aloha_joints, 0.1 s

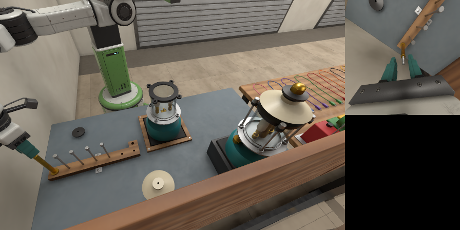R joints 92 89 -91 69 -91 88 -146, 668 -476 184, 0 0 -100, 84 54 0, 32. Torso joints 447. Base. Camera 1107 -257 637, -54 39 -75, 55 83 4
[1.607, 1.547, -1.590, 1.206, -1.589, 1.540, -2.546, 0.34, 0.447, 0.000, 0.000, 0.000]

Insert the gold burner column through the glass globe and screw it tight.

[1.603, 1.539, -1.595, 1.200, -1.594, 1.533, -2.548, 0.27, 0.447, 0.000, 0.000, 0.000]
